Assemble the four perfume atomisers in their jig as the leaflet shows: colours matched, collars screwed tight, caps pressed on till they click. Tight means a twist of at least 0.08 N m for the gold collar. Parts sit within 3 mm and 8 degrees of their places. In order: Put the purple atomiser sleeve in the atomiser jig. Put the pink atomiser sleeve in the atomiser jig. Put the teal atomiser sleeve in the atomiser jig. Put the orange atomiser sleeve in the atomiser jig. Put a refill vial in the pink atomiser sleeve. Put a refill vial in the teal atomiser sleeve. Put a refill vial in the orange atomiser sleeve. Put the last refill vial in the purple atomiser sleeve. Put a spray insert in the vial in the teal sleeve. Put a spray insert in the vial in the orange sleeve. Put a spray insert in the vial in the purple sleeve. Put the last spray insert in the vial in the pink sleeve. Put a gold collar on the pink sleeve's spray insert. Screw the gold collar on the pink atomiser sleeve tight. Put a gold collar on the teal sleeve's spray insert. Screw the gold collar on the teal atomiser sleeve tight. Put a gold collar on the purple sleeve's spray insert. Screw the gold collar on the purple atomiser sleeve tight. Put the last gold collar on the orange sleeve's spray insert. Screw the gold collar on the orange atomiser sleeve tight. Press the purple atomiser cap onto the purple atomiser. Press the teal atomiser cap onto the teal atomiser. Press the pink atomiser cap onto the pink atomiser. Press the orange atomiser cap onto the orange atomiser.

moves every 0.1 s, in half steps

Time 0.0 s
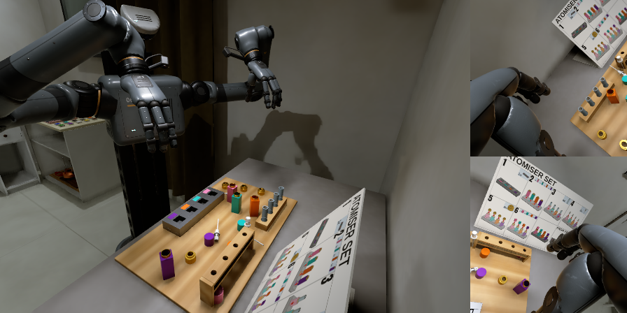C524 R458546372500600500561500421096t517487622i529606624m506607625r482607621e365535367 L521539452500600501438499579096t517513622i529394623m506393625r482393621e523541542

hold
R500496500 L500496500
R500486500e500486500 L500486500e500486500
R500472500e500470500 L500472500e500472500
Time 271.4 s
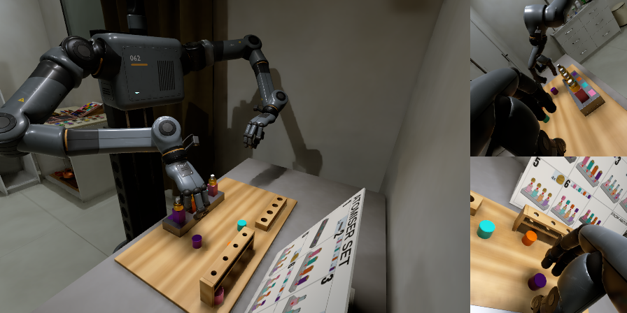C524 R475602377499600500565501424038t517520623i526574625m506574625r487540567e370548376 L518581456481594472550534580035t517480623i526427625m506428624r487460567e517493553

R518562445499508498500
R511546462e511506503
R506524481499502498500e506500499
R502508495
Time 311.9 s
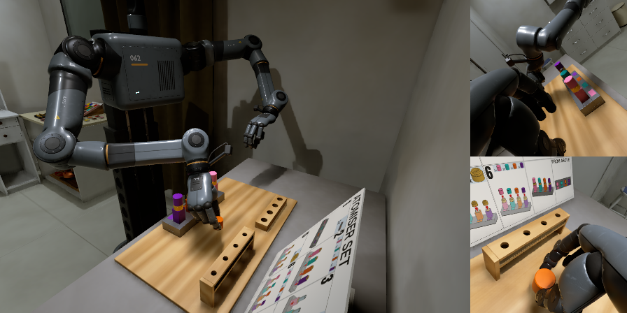C524 R489604374533594504495506400009t515529623i525564624m506545564r487542557e385562386 L518581456481594472550534580035t517480623i526427625m506428624r487460567e517493553

R463456536500414500500e404444450
R464454538502412499500e411432453
R464456538503412501500e424420457
R465458537502412499500t508526490i498475489r500501500e440410460
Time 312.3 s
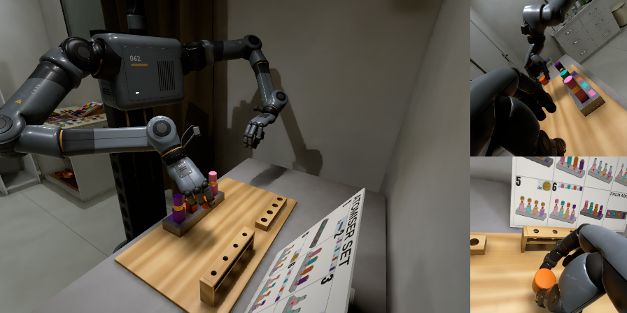C524 R481595383523594524557507418009t515529623i525564624m506545564r487542557e366547376 L518581456481594472550534580035t517480623i526427625m506428624r487460567e517493553

R466462539502412499500e456404460
R468466538502414499500
R470472537502418499500
R474480532502424499500
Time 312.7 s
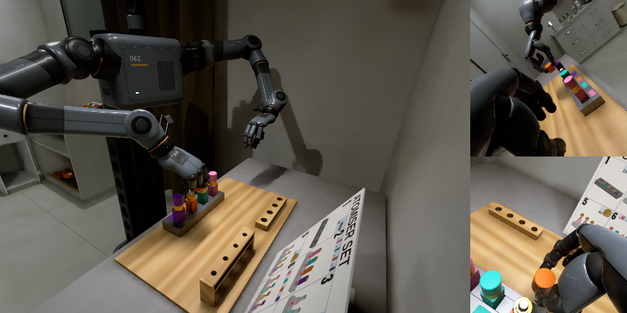C524 R472588393504594533595507469009t516529623i525564624m506545564r486543557e359528369 L518581456481594472550534580035t517480623i526427625m506428624r487460567e517493553

R480496522502444499500
R489508513502466499500
R497510506501484502500
hold
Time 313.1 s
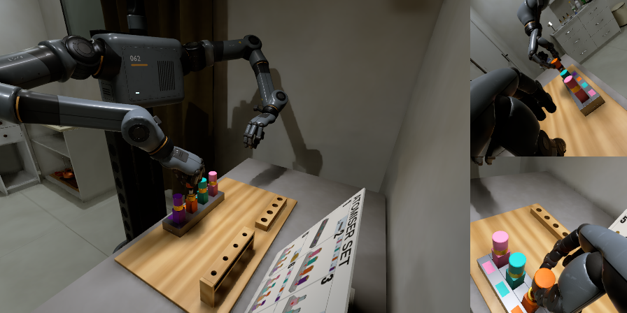C524 R469589396494594533600507497009t516529623i525564624m506545564r486543557e361523367 L518581456481594472550534580035t517480623i526427625m506428624r487460567e517493553

hold
hold
R500514500
R498528501501500502500
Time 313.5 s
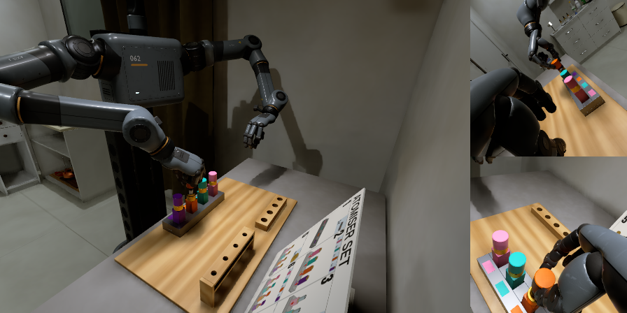C524 R469590396493594533600508498009t516529623i525564624m506545564r486543557e361524367 L518581457481594472550534580035t517480623i526427625m506428624r487460567e517493553

R498534501
R500532500
R500526500
R499520498
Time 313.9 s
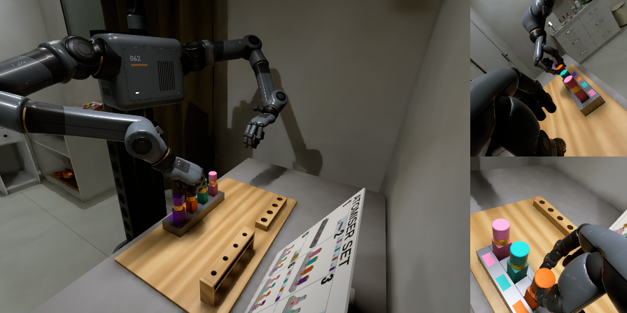C524 R469597396492594534600509498009t516529623i525564624m506545564r486543557e362527368 L518581456481594472550534580035t517480623i526427625m506428624r487460567e517493553

R500516500
R498520501
hold
hold
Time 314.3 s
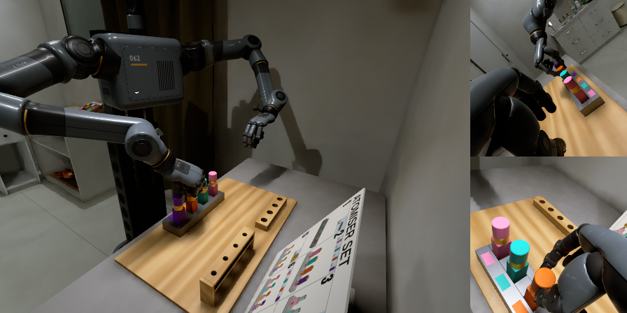C524 R469598397493594534600508498010t517528623i525564624m506545564r486543557e363528368 L518580457481594472550534580035t517480623i526427625m506428624r487460567e517493553

R497508499
R497500499
R497494499
R497490499
